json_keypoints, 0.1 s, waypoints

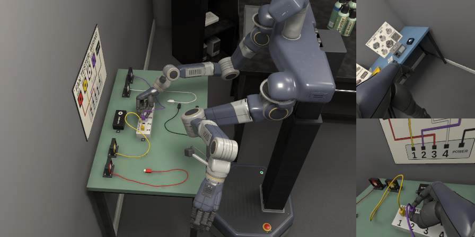R 600 -1 84, 3 71 -71, 100 -2 2, 4, tips 15 32 124, 16 59 126, 6 44 65, -10 42 58, -21 41 53. L 326 557 256, 0 -1 -100, -37 -93 1, 96, tips 15 12 123, 21 -106 124, 4 -106 125, -13 -107 122, -28 -104 102. Base. Camera 367 1136 1358, 4 -66 -75, -100 -7 0
{"right": {"points": [596.6, -86.2, 168.6, 587.7, -1.0, 83.7, 611.8, -1.5, 84.1], "thumb": [15.0, 32.2, 124.3], "index": [15.6, 58.7, 126.0], "middle": [6.5, 43.9, 65.3], "ring": [-9.8, 41.6, 58.4], "little": [-21.4, 40.9, 52.8]}, "left": {"points": [326.9, 557.6, 375.9, 305.1, 503.0, 256.3, 347.8, 610.8, 255.6], "thumb": [15.1, 12.0, 123.1], "index": [21.1, -105.7, 124.2], "middle": [4.0, -106.2, 125.3], "ring": [-12.5, -106.9, 121.5], "little": [-28.1, -104.4, 102.2]}, "base": [0.0, 0.0, 0.000]}

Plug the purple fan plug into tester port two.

{"right": {"points": [596.0, -86.7, 161.5, 589.6, -1.6, 76.6, 609.6, -2.0, 77.0], "thumb": [15.9, 39.7, 122.3], "index": [16.7, 51.0, 123.8], "middle": [6.4, 43.8, 65.0], "ring": [-9.8, 42.0, 57.9], "little": [-21.2, 41.4, 52.9]}, "left": {"points": [326.9, 557.3, 375.8, 305.0, 503.0, 256.0, 347.9, 610.8, 255.5]}, "base": [0.9, -0.1, -0.001]}
